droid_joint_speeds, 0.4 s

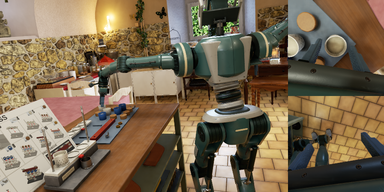R joints -28 116 18 125 102 -67 43, 349 -329 982, 0 0 -100, 0 -100 0, 110. L joints 98 68 -121 46 -84 71 -102, 430 700 922, -3 23 -97, 99 16 0, 63. Torso joints 413. Base. Camera -1178 551 1341, 96 -9 -25, -13 -98 -13

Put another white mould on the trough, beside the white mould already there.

[0.00, 0.00, 0.00, 0.00, 0.00, 0.00, 0.00, 0.00, -0.12, -0.03, 0.01, -0.06, 0.06, -0.08, -0.02, 0.43, 0.000, 0.000, 0.000, 0.000]
